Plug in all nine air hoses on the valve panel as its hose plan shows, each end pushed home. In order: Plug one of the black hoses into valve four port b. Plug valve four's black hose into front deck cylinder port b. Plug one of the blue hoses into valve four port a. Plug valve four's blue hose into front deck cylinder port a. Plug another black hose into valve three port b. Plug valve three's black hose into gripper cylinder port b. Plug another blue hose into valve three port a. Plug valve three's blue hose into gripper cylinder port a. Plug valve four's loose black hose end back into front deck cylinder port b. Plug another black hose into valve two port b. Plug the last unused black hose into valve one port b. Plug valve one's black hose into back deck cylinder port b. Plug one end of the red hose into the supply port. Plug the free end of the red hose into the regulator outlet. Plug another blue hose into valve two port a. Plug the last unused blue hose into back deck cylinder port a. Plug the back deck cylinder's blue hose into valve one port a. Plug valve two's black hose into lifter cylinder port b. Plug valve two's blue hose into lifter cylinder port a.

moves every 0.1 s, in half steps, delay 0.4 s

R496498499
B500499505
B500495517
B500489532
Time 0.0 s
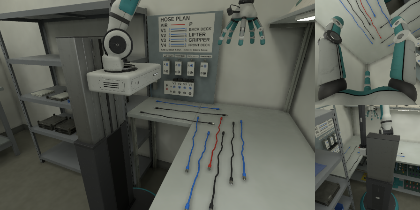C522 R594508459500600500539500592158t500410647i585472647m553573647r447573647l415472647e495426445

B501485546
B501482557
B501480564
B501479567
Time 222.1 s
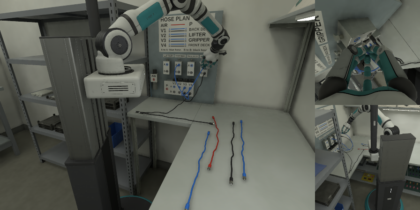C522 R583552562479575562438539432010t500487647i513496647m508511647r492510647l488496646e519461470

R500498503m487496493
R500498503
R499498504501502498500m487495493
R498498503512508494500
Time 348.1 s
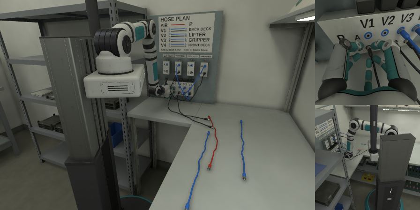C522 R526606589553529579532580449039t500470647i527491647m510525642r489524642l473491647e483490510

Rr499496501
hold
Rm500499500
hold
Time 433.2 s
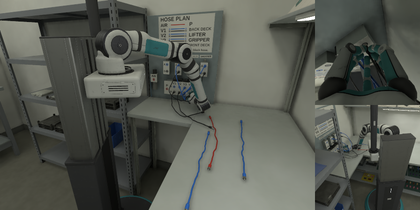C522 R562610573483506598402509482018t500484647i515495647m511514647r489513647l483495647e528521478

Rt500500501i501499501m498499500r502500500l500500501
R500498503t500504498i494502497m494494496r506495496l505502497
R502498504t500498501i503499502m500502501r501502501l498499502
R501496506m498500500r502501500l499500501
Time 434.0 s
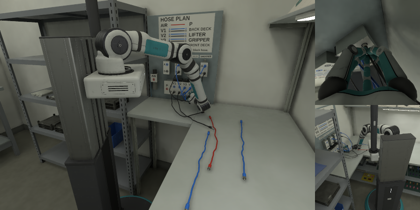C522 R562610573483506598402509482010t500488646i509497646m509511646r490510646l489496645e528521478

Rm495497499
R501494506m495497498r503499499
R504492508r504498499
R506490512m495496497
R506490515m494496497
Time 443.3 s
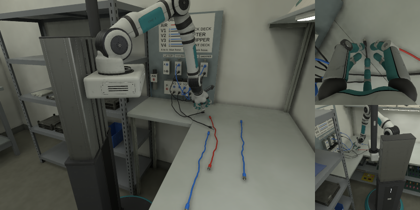C522 R575615527536582544449557435034t500475646i523493646m515520646r485520646l477493646e521471477

R502516501l497499501
R500510500t500500501i501500501m501501501r499501501l499499501
R497506498t500501499i498501499m499499499r501498499l502500499
R496504495t500505498i492502497m496494497r505494497l508502497
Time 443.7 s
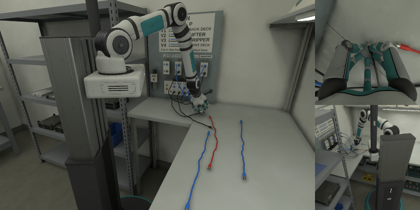C522 R576623535536585539442553438029t500477646i520493645m513518645r487518645l479493646e520477481

R495504494t500503500i498500500m498498500r502498500l502501500
R495502494t500505501i497501501m498498501r502498501l502501501
R495500496t500502502m499499502r501499502l501501502
R495502496t500504500i497501500m498498501r502498501l503501500
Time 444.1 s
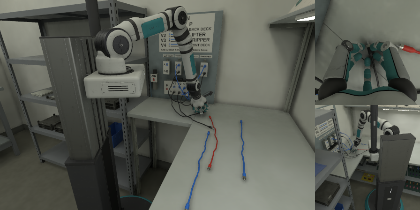C522 R576626535536585539442553438030t500477647i522493646m514519646r486519646l478493646e521481482

Rt500504500i496501500m497498501r502497501l505502500
Rt500502499i498501499m498500500r501500500l502501499
Rt500505498i493502497m496497497r504496497l507502497
Rt500506497i491503496m494495496r506494496l508503496
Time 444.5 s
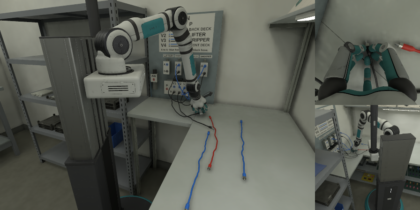C522 R576627534536585539442553438019t500482647i518494647m511514646r489514646l482494647e521481482

hold
Ri496502498m495496497r505496497l504501498
hold
R498496496
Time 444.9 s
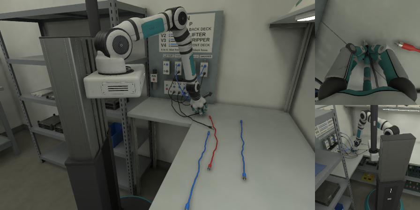C522 R576628534536585539442553438012t500486646i513496645m510511645r490511645l487496645e521481482

R499494494
R498490493
R497484490i497501498
R498472483t500497502i504499503m500502502r500502502l496499503
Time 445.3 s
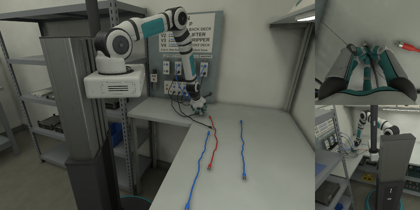C522 R576627534536585539442553438010t500488645i511496645m509510645r491510645l490497644e521481482

R497464478i503499502m500503501r500502501
R497464478t500501499i498501499m497498498r503498498l501500499
R497468478t500505498i493502497m494495496r506494496l506502497
R497468478i493502496m494494496r506494496
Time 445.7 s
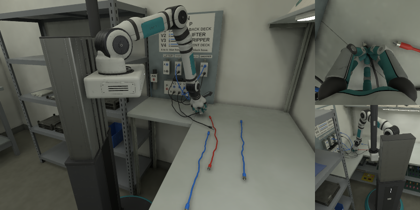C522 R575625532536585539442553438010t500488645i511497644m509510645r491510645l490497644e521477481

R496466479t500502499i497501498m496497498r504497498l502501499
R496476485t500501500i499500499m497498499r503498499l501500500
R499488492
Rt500498501i503499502m498500501r500502501l498499502
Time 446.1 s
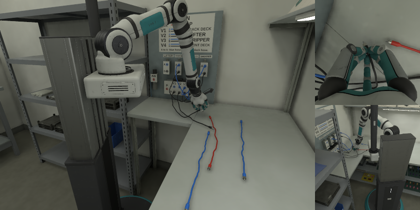C522 R575619528536585539442553438011t500488645i511496645m510511646r491511646l489496645e520472478

Rt500501499i499500499m497498498r503498498l501500499
Rt500500501i502499501m498500500r502500500l499500501
Rt500502499i499501499m497498498r504498498l502501499
Rt500504499i495502498m495495497r506495497l505502498
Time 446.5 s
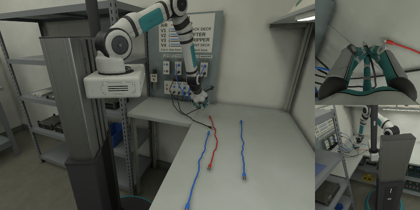C522 R575614525536585539442553438011t500488646i511496645m510510646r491510646l489496645e520467476

Rt500503498i496501498m495496497r505496497l504501498
Rt500502499i497501499
Rm496497498
R494496495t500502499i497501499m495496497r505496497l504501498
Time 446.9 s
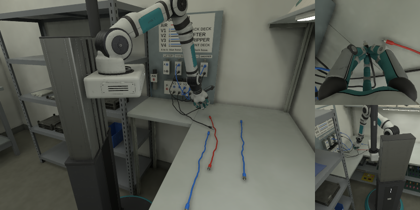C522 R575614525536585539442553438012t500488646i512496645m510511647r490511647l488496646e520467476

R482492481500500503500t500504498i495501497m494495496r506495496l505502497
R468486466500500507500
R453482450500502510500
R436476442499502512500m494495496r506495496
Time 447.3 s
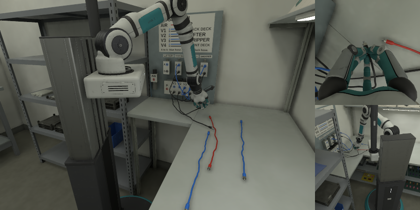C522 R575614525536585539442553438010t500488646i511496645m509510646r490510646l490497645e519467475

R419470448500498513500i495502498
R410466460502496514500
R404462481504490515500
R400460500505486514500
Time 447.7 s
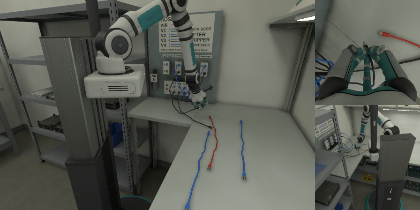C522 R569612518533587538439550438009t500489646i510497645m509510646r491510646l490497645e519462472

R399458515504484511500
R400458523506480509500
R405456531508478509500
R409450535508478509500
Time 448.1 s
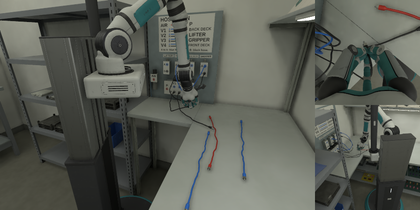C522 R547603510521589541437544436009t500489646i510497645m509510646r491510646l490497645e510448467

R417442538510476507500
R426434540512476507500
R441422543515480504500
R459412545517482500500
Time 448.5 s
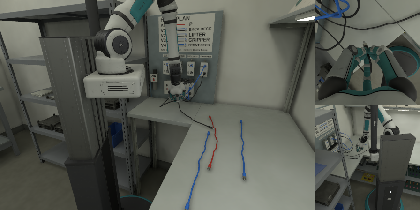C522 R525594516509588547444543429009t500489646i510497645m509510646r491510646l490497645e498439467

R482406544518486499500l505501497
R507404545518490496500
R530410547516494495500
R550422547515496496500i496501498m495495497l504501498
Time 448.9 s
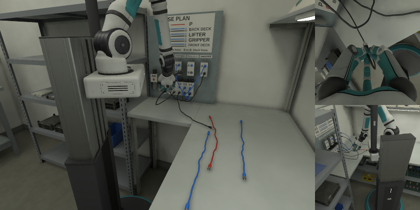C522 R510578525499583555454549426009t500489645i510497645m509510646r491510646l490497645e485430461

R572438544514500498500t500502499i498501499m496496498r505496498l503501499
R587454540508502499500
R594468538506502499500r505496497
R598482536504504501500
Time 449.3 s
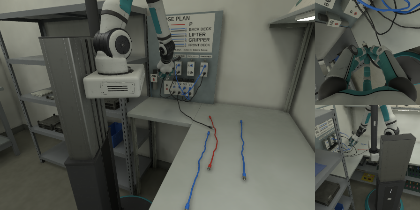C522 R513558536497576565461559430009t500489645i510497645m509510646r491510646l490497645e479425452

R598498536r504497497
R594514538500502500500t500502499m496497497
R585532543498500499500
R570544550498498499500
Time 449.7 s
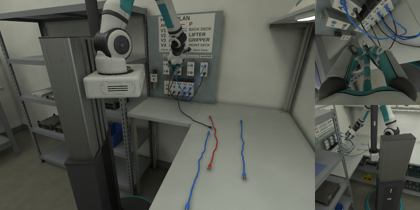C522 R533549546498572570460563434009t500489646i510497645m509510647r491510647l490497646e487428456

R545548556501494498500m496496497r505496497
R523546557504492495500t500503499i496501498m495495497r506495497l504501498
R508536546504494495500t500504498i495501497m494494496r506494496l506502497
R503522532502496497500
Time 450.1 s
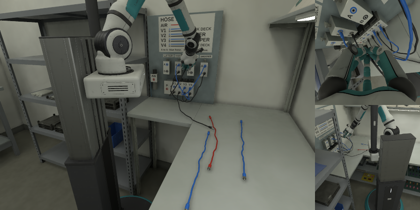C522 R553554556498572569460562433010t500489646i510497645m509510647r491510647l490497646e501440465

R502508521i496501498m495495497r505495497l504501498
R503502512t500502499i498501499m496497498r504497498l502501499
R501500506t500501499i499500499l502500499
R499498502501500498500t500501500i499500500m497498498r504498498l501500499
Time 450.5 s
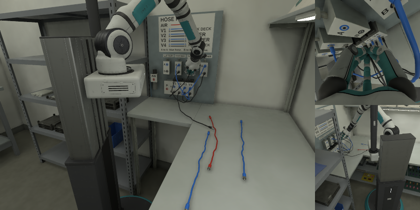C522 R559564567495572570464564432009t500489646i510497645m509510647r491510647l490497645e507450473

Rt500501500
Ri499500500l501500500
Rr503498499
Ri499500500m497498499
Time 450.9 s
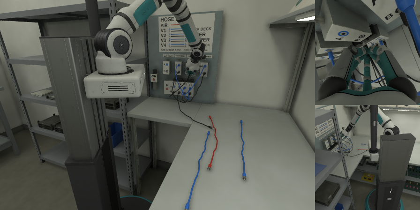C522 R559565570495571570465564432010t500488646i511497645m509510647r491510647l490497646e507451474

Rr503499499
hold
R497496500503506500500
R499494504507516498500
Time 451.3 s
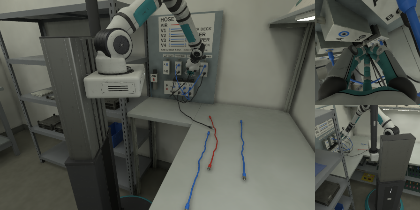C522 R559565570495571570465565432011t500488647i511496646m510510647r491510647l489496646e507451474

R500494507505516496500
R499496504501508498500
R499498504
R500498503
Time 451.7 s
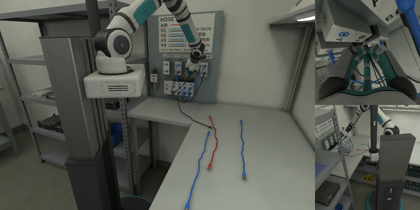C522 R560565571498570571463566435011t500488647i511496646m510511648r490511648l489496646e506450474

R499498502
hold
hold
hold
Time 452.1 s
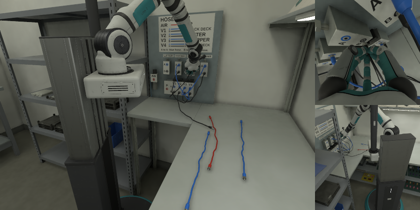C522 R560564572503569572460567438011t500488647i511496646m510511648r490511648l489496646e506450475

R500496497
R498496496
Rt500499500i501500500m498500499r502500499l499500500
Rr503499499
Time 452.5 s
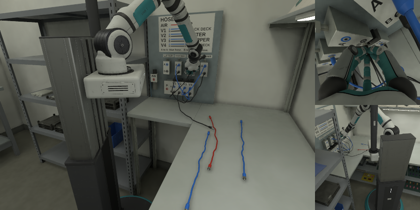C522 R560564573503569572460567438011t500488647i511496646m509511648r490511648l489496646e506450475

R498498499m497499499
Rr504499498
R498496499m496498498
Rm496498498r504498498
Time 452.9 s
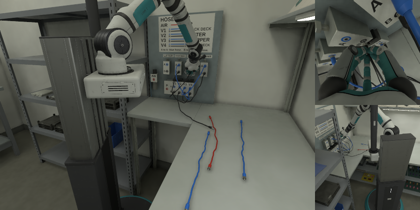C522 R560564573503569572460567438012t500487647i512496646m510511648r490511648l489496647e506450475

Rm496498498r505498498
R498498499m496498498
Rm495498498
R500498500r506497497
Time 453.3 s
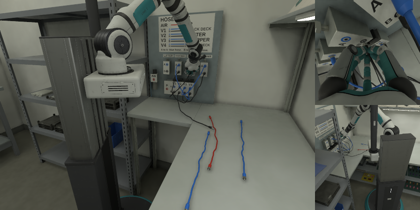C522 R560564573503569572460567438012t500487647i512496646m509511647r490511647l488496647e506450475

R500498503m495497497
hold
R499496502m495497497r507497497
hold
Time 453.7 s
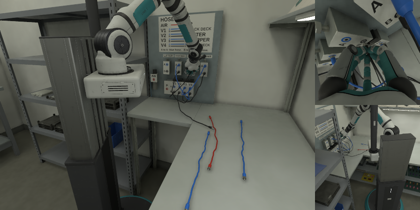C522 R560564573503569572460567438012t500487647i512496646m509511647r491511647l488496647e506451475

Rm494497498
R497498500503500500500m494497497
R496498499512506497500r507496497
R495498496520510493500m493496497
